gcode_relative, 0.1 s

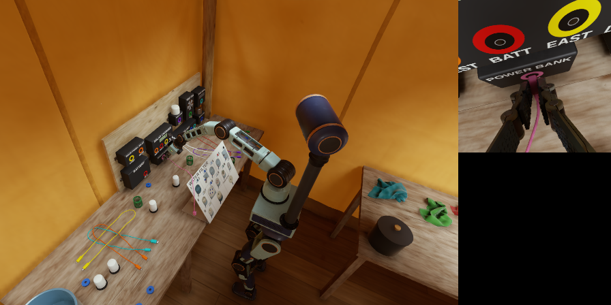R 806 -133 64, 54 -1 -84, -1 -100 1, 12. Base. Camera -7 881 1271, 25 -70 -67, -91 -41 9

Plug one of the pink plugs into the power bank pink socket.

G91 G1 X-3.6 Y0.8 Z0.0 A0.3 B-0.2 C0.0 S34.9
